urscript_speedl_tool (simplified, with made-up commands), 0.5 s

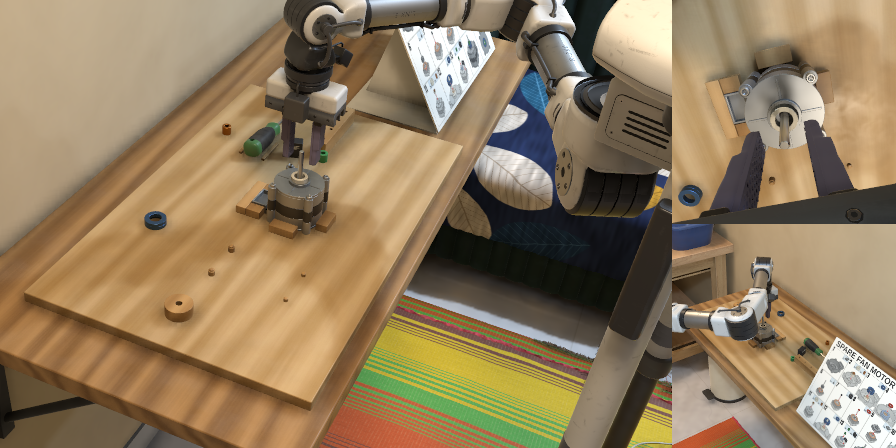R 18 757 1174, 0 100 1, 92 0 -38, 33. Base. Camera 898, 6 60 80, 100 -9 0

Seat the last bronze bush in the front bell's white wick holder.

speedl(in_tool([0.068, -0.085, -0.071, 0.00, 0.00, 0.00]), a=5)
rq_move(185)
set_base([0.000, 0.000, 0.000])
